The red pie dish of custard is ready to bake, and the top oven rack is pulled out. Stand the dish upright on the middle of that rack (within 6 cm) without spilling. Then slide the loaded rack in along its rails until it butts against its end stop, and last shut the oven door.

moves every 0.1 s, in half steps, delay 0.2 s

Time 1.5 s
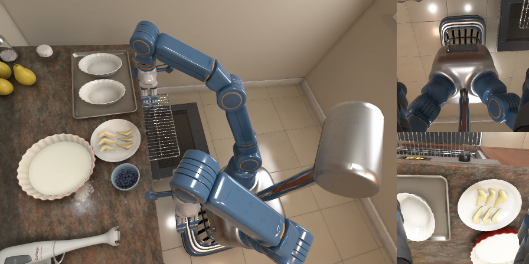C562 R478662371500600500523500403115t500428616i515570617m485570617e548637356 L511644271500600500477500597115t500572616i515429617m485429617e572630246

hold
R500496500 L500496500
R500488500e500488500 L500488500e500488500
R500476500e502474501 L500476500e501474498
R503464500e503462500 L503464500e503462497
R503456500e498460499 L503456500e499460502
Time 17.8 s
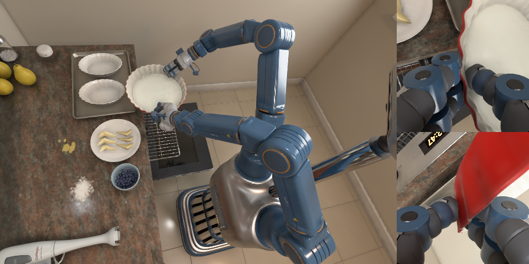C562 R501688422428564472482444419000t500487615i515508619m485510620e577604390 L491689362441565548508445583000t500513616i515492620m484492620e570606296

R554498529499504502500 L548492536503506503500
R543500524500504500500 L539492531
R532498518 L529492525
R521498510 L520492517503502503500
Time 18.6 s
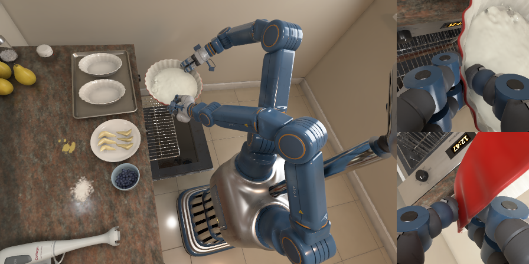C562 R515689431427564475479444420000t500487615i515508619m485510620e582605391 L504690372443564551512445583000t500513616i515492620m484492620e580607302

hold
Rt500517488
hold
hold
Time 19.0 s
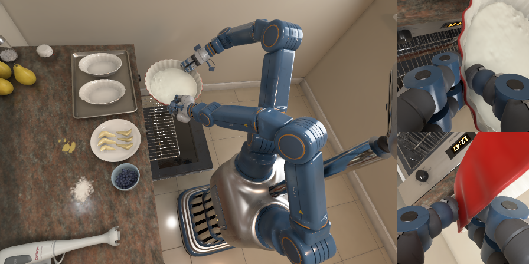C562 R516689431427564475479444420000t500487615i515508619m485510620e582605391 L504690372443564551512445583000t500513616i515492620m484492620e580607302

hold
hold
hold
hold
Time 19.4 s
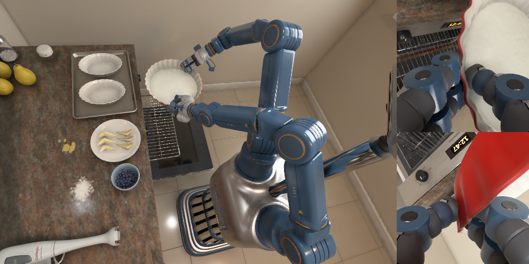C562 R516689431427564475479444420000t500487615i515508619m485510620e582605391 L504690372443564551512445583000t500513616i515492620m484492620e580607302

hold
hold
hold
hold
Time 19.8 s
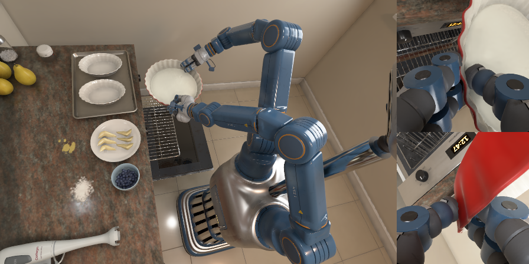C562 R516689431427564475479444420000t500487615i515508619m485510620e582605391 L504690372443564551512445583000t500513616i515492620m484492620e580607302

hold
R501498496 L500492503
R501506496e495508496 L500500503e498506496
R500518497e495520496 L502510504e498518496
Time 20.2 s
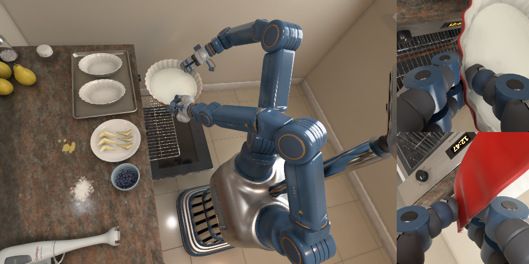C562 R516689431427564475479444420000t500487615i515508619m485510619e582605391 L504690372443564551512445583000t500513616i515492620m484492620e580607302

R500528497e498532499 L502522501e503530497
R500538497e500540500 L500530503e501538498
R501546496e500546503 L502540501t499478481i502517490e499544502
R501548496m497480486e502546504 L502542501e499544502
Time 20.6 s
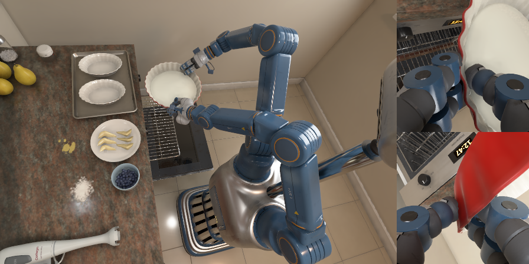C562 R516696431427564475479444420000t500487615i515508619m485510619e581611391 L504697372443564551512445583000t500513616i515492620m484492620e579614302

R500542497e502542501 L500536503e500540500
R500536497e500540500 L502530504t499478480m503513492e501538498
R501536496e498538499 L503530503e501538498
R501534496e500538497 L502528501e503536497
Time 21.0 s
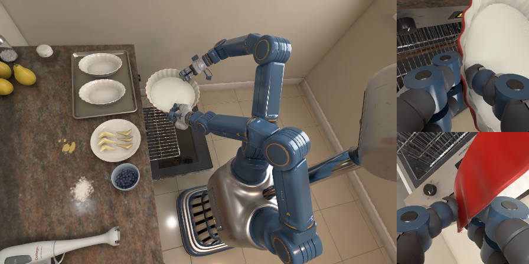C562 R516708431427564475479444420000t500487615i515508619m485509619e581621392 L504708372443564551512445583000t500513616i515492620m485492620e579624302

R500534497e501538498 L502528501e501536496
R500536497e501540498 L500530503e500538497
R500538497e500540500 L500532503e501540498
R500538497e500540500 L502532501e501538498
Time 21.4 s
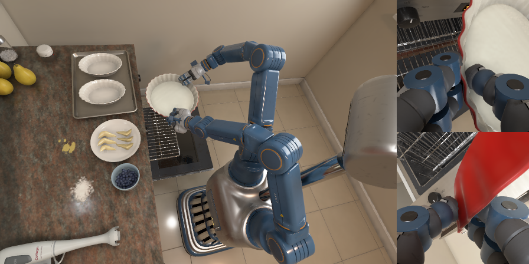C562 R516715431427564475479444420000t500487615i515508619m485509619e581630392 L504716372443564551512445583000t500513616i515492620m485492620e579633302

R501536496e501538498 L503530503e501536498
R501534496e501536498 L503528503e501536498
R500530497e500536497 L500526503e503534497
R500534497e500538497 L500528503e501536498
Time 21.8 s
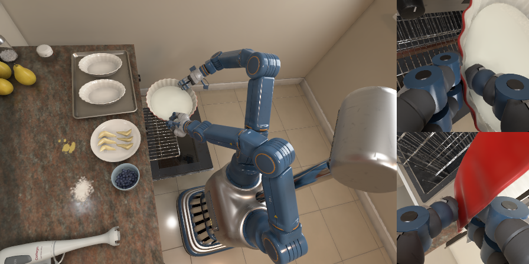C562 R516725431427564475479444420000t500487615i515508619m485509619e582639392 L504726372443564551512445583000t500513616i515492620m485492620e579641302

R500534497e500538497 L502528501e503536497
R500534497e500538497 L503528503e501536496
R500528497e500534494 L500522503e502534494
R500518497e501526493 L500512503e504526495
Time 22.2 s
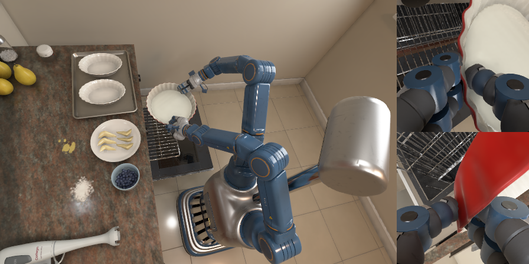C562 R516733431427564475479444420000t500487615i515508619m485509619e581648391 L504734372443564551512445583000t500513616i515492620m485492620e579650302

R500506497e501512496 Lt499478480m504513493e503512497
L503490503t499478480
Lt499478480
Lt499478480
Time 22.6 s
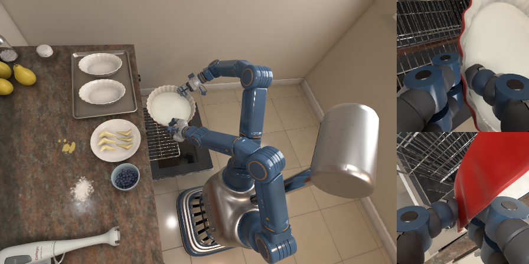C562 R516736431427564475479444420000t500487615i515508619m485509619e581652391 L504736372443564551512445583000t500513616i515492620m485491620e580654302

Lt499478480
Lt499478480
Lt499478480
L500490503t499478480
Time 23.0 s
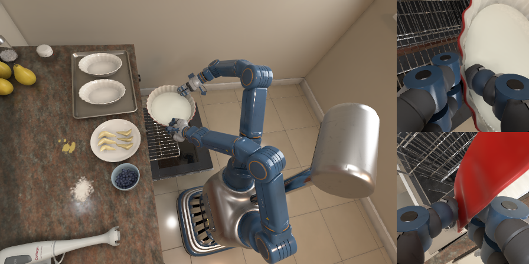C562 R516736431427564475479444420000t500487615i515508619m485509619e581652391 L504737372443564551511445583000t500513616i515492620m485491620e580654302

Lt499478480e487496491
Lt499478480
Lt499478480
Lt499478480e483496486
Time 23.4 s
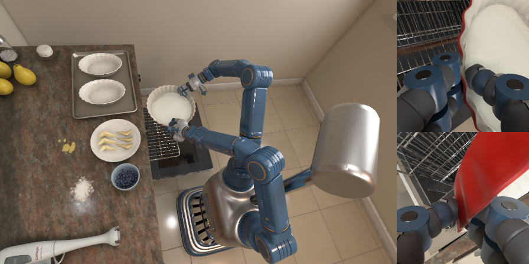C562 R516736431427564475479444420000t500487615i515508619m485509619e581651391 L504737372443564551511445583000t500513615i515492620m485491620e578654301

Lt499478480
Lt499478480e479496484
L502490501t499478480
Lt499478480e473496479
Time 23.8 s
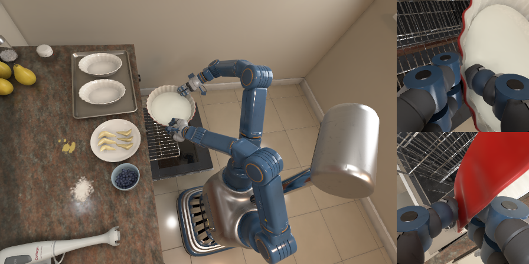C562 R516736431427564475479444420000t500487615i515508619m485509619e581652391 L504737372443564551512445582000t500513615i515492620m485491620e576653299

Lt499478480e463498473
Lt499478480e460498470
L502490501502502501500t499478480e457500468
Lt499478480e449506464
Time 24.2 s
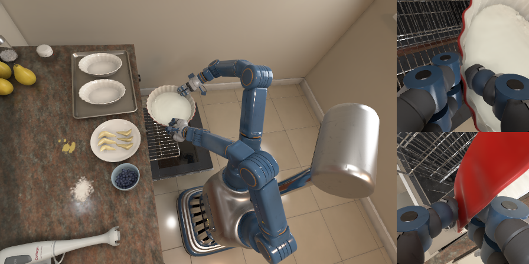C562 R516736431427564475479444420000t500487615i515508619m485509619e581652391 L504736372443564551512445582000t500513615i515492620m485491620e570653295

Lt499478480e445510460
R500498497 L499496502t499478480e446516464
R500512497 L502510501t499478480e459520480
R500530497 L502526501t499478480
